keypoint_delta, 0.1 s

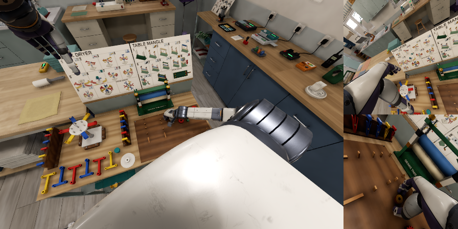R -20 763 435, 0 100 0, -75 0 66, 39, tips 15 19 125, 24 73 125, 6 73 125, -10 40 66, -21 39 60. L -317 213 334, 0 100 0, 63 0 -78, 96, tips 15 12 123, 21 -106 124, 4 -106 125, -13 -107 122, -28 -104 102. Base. Head -39 57. Camera 781, 0 84 54, 100 0 0

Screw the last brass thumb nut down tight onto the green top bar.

R500502500496500503502500497t500501500i500499500m501500500r501500500l500500500 L500500500 B500500500 E500500
